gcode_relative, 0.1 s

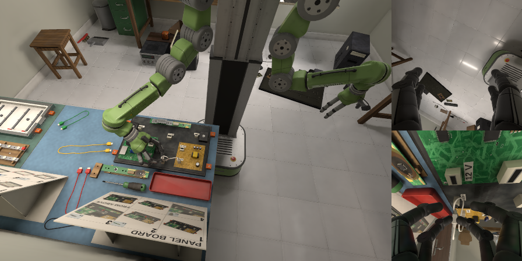R 472 -303 59, 17 63 -75, -98 16 -9, 44, tips 18 -30 130, 18 30 131, -18 6 143, -18 -15 146. L 126 523 141, -17 20 -96, 35 -90 -25, 126, tips 18 74 147, 18 -74 147, -18 -74 147, -18 74 147. Base. Camera 805 -94 825, -55 -7 -83, -14 99 1

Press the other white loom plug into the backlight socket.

T1 G91 G1 X0.0 Y0.0 Z0.0 A0.0 B0.0 C0.0 S43.9
T2 G91 G1 X-0.3 Y0.1 Z0.0
